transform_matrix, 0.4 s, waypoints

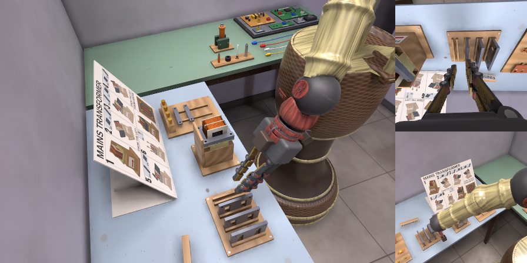R 516 398 129, 45 1 -89, -11 99 -4, 23. Base. Camera 669 705 680, -11 -67 -73, -97 22 -6
matrix: -0.888 -0.111 0.447 0.516 -0.118 0.993 0.013 0.398 -0.445 -0.042 -0.894 0.129; gripper: 0.023
base: 0.000 0.000 0.000

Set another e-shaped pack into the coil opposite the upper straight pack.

matrix: -0.870 -0.102 0.482 0.523 -0.090 0.995 0.048 0.415 -0.484 -0.002 -0.875 0.123
